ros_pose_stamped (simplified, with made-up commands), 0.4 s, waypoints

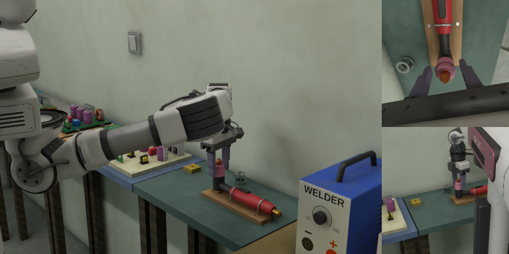R 749 147 907, 0 0 -100, -90 -43 0, 53. Camera 139 -1044 1467, 38 87 -31, 91 -41 -2
pose: {position: {x: 0.7494, y: 0.1470, z: 0.9066}, orientation: {x: 0.845, y: -0.535, z: 0.000, w: 0.001}}
gripper: {position: 0.0534}

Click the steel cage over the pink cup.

pose: {position: {x: 0.7493, y: 0.1470, z: 0.9104}, orientation: {x: 0.992, y: -0.125, z: 0.000, w: 0.000}}
gripper: {position: 0.0574}
